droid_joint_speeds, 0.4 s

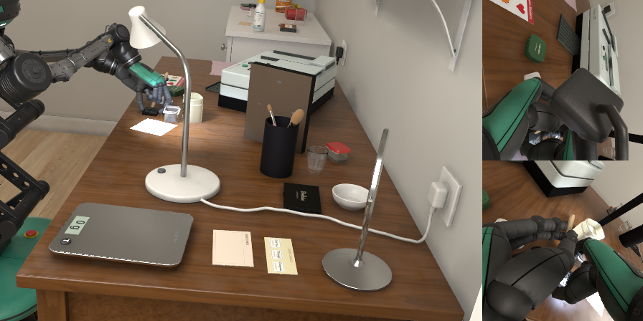R joints 46 2 -65 90 -1 -91 65, 484 92 15, 0 -4 -100, 100 -4 0, 42, tips 15 18 125, 24 76 126, 6 75 125, -10 40 66, -22 39 60. L joints -14 3 -14 124 -29 -37 144, 502 143 86, 87 -49 -5, -39 -74 55, 0, tips 14 -42 124, 23 -54 125, 6 -53 125, -11 -43 56, -22 -42 51. Torso joints 220. Base. Camera 737 -1382 529, 1 91 -41, 100 3 9

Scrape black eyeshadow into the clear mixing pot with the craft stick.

[0.00, 0.00, 0.00, 0.00, 0.00, 0.00, 0.00, 0.74, 0.000, 0.007, -0.002, -0.002, -0.007, -0.002, 0.000, -0.005, -0.002, 0.000, 0.000, 0.000, 0.000, 0.000, 0.000, 0.00, 0.00, 0.00, 0.00, 0.00, 0.00, 0.00, 1.00, 0.000, 0.000, 0.000, 0.000, 0.000, 0.000, 0.000, 0.000, 0.000, 0.000, 0.000, 0.000, 0.000, 0.000, 0.000, 0.000, 0.000, 0.000, 0.000]
